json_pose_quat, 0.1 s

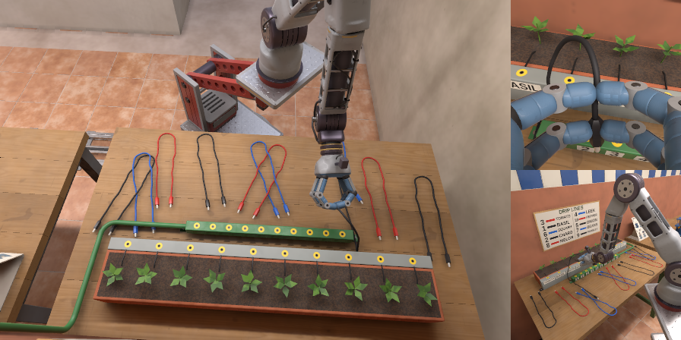R 757 -337 169, 64 -62 -45, -65 -75 10, 0, tips 19 -7 129, 18 7 131, -18 10 131, -18 -11 131. Base. Camera 810 -716 939, -33 36 -87, 72 69 1
{"arm": {"position": [0.757, -0.337, 0.169], "rotation": [0.223, 0.808, -0.270, 0.473], "gripper": 0.000, "thumb": [0.019, -0.007, 0.129], "index": [0.018, 0.007, 0.131], "middle": [-0.018, 0.010, 0.131], "ring": [-0.018, -0.011, 0.131]}, "base": [0.000, 0.000, 0.000]}

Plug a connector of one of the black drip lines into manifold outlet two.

{"arm": {"position": [0.774, -0.351, 0.146], "rotation": [0.264, 0.705, -0.306, 0.583], "thumb": [0.019, 0.010, 0.116], "index": [0.018, -0.020, 0.108], "middle": [-0.018, -0.020, 0.106], "ring": [-0.018, 0.020, 0.106]}}
